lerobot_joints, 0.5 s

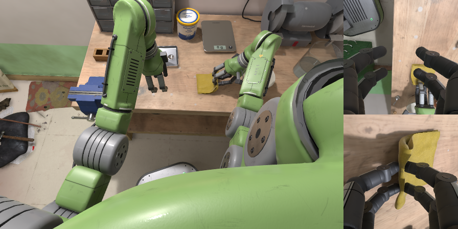R joints 38 -8 55 54 155 138 27, 460 -360 32, 16 42 -89, 31 84 45, 1, tips 18 -8 145, 18 10 145, -18 9 145, -18 -8 145. L joints -34 -5 80 46 117 163 -52, 433 -87 192, -5 -16 -99, 96 -29 0, 40, tips 18 29 147, 18 -28 147, -18 -28 147, -18 28 147. Torso joints 703. Camera 88 -20 725, 36 -12 -92, -31 -95 0
{"right_j1.pos": 38.3, "right_j2.pos": -7.9, "right_j3.pos": 55.1, "right_j4.pos": 53.8, "right_j5.pos": 154.7, "right_j6.pos": 137.6, "right_j7.pos": 26.6, "right_grip.pos": 1, "right_thumb_x.pos": 18.1, "right_thumb_y.pos": -7.8, "right_thumb_z.pos": 144.9, "right_index_x.pos": 18.4, "right_index_y.pos": 9.6, "right_index_z.pos": 144.6, "right_middle_x.pos": -18.4, "right_middle_y.pos": 9.3, "right_middle_z.pos": 145.2, "right_ring_x.pos": -18.4, "right_ring_y.pos": -8.0, "right_ring_z.pos": 145.0, "left_j1.pos": -33.6, "left_j2.pos": -4.9, "left_j3.pos": 80.3, "left_j4.pos": 45.7, "left_j5.pos": 117.2, "left_j6.pos": 163.2, "left_j7.pos": -51.7, "left_grip.pos": 32, "left_thumb_x.pos": 18.2, "left_thumb_y.pos": 28.6, "left_thumb_z.pos": 146.8, "left_index_x.pos": 18.4, "left_index_y.pos": -27.9, "left_index_z.pos": 146.9, "left_middle_x.pos": -18.4, "left_middle_y.pos": -28.0, "left_middle_z.pos": 146.7, "left_ring_x.pos": -18.4, "left_ring_y.pos": 28.4, "left_ring_z.pos": 146.6, "t1.pos": 703.4}

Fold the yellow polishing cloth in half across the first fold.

{"right_j1.pos": 28.3, "right_j2.pos": -13.0, "right_j3.pos": 60.8, "right_j4.pos": 58.0, "right_j5.pos": 132.0, "right_j6.pos": 134.1, "right_j7.pos": 32.8, "right_grip.pos": 36, "right_thumb_x.pos": 18.2, "right_thumb_y.pos": -31.0, "right_thumb_z.pos": 146.2, "right_index_x.pos": 18.4, "right_index_y.pos": 31.1, "right_index_z.pos": 146.9, "right_middle_x.pos": -18.4, "right_middle_y.pos": 30.6, "right_middle_z.pos": 145.9, "right_ring_x.pos": -18.4, "right_ring_y.pos": -31.7, "right_ring_z.pos": 146.2, "left_j1.pos": -33.7, "left_j2.pos": -4.9, "left_j3.pos": 80.2, "left_j4.pos": 45.8, "left_j5.pos": 117.2, "left_j6.pos": 163.2, "left_j7.pos": -51.6, "left_grip.pos": 32, "left_thumb_x.pos": 18.2, "left_thumb_y.pos": 29.2, "left_thumb_z.pos": 146.7, "left_index_x.pos": 18.4, "left_index_y.pos": -28.2, "left_index_z.pos": 147.0, "left_middle_x.pos": -18.4, "left_middle_y.pos": -28.3, "left_middle_z.pos": 146.9, "left_ring_x.pos": -18.4, "left_ring_y.pos": 29.3, "left_ring_z.pos": 146.3, "t1.pos": 703.4}
